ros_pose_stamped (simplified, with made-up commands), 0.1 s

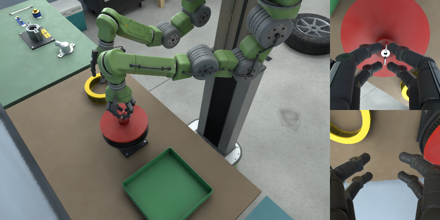R 516 -239 218, 32 -3 -95, 9 100 0, 45, tips 18 -31 147, 18 30 147, -18 30 147, -18 -31 147. L 546 -39 194, 0 0 -100, 69 -72 0, 8, tips 19 12 146, 18 -12 146, -18 -12 146, -18 11 146. Base. Camera 828 555 983, -41 -49 -77, -77 64 0
right_pose: {position: {x: 0.5158, y: -0.2389, z: 0.2181}, orientation: {x: 0.045, y: 0.986, z: -0.007, w: 0.161}}
right_gripper: {position: 0.0453}
right_thumb: {thumb_x: 0.0184, thumb_y: -0.0309, thumb_z: 0.1468}
right_index: {index_x: 0.0184, index_y: 0.0305, index_z: 0.1468}
right_middle: {middle_x: -0.0184, middle_y: 0.0305, middle_z: 0.1468}
right_ring: {ring_x: -0.0184, ring_y: -0.0308, ring_z: 0.1466}
left_pose: {position: {x: 0.5459, y: -0.0391, z: 0.1941}, orientation: {x: 0.928, y: 0.372, z: 0.002, w: 0.002}}
left_gripper: {position: 0.0075}
left_thumb: {thumb_x: 0.0186, thumb_y: 0.0119, thumb_z: 0.1461}
left_index: {index_x: 0.0184, index_y: -0.0116, index_z: 0.1462}
left_middle: {middle_x: -0.0184, middle_y: -0.0116, middle_z: 0.1464}
left_ring: {ring_x: -0.0184, ring_y: 0.0114, ring_z: 0.1462}
base: {forward: 0.0000, left: 0.0000, turn_left: 0.000}

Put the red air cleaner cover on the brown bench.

right_pose: {position: {x: 0.5159, y: -0.2389, z: 0.2181}, orientation: {x: 0.045, y: 0.986, z: -0.007, w: 0.161}}
right_gripper: {position: 0.0459}
right_thumb: {thumb_x: 0.0184, thumb_y: -0.0311, thumb_z: 0.1468}
right_index: {index_x: 0.0184, index_y: 0.0308, index_z: 0.1469}
right_middle: {middle_x: -0.0184, middle_y: 0.0309, middle_z: 0.1469}
right_ring: {ring_x: -0.0184, ring_y: -0.0309, ring_z: 0.1469}
left_pose: {position: {x: 0.5464, y: -0.0382, z: 0.1835}, orientation: {x: 0.928, y: 0.373, z: 0.002, w: 0.002}}
left_gripper: {position: 0.0078}
left_thumb: {thumb_x: 0.0189, thumb_y: 0.0112, thumb_z: 0.1461}
left_index: {index_x: 0.0184, index_y: -0.0119, index_z: 0.1463}
left_middle: {middle_x: -0.0184, middle_y: -0.0110, middle_z: 0.1462}
left_ring: {ring_x: -0.0184, ring_y: 0.0117, ring_z: 0.1463}
base: {forward: 0.0001, left: -0.0001, turn_left: 0.000}
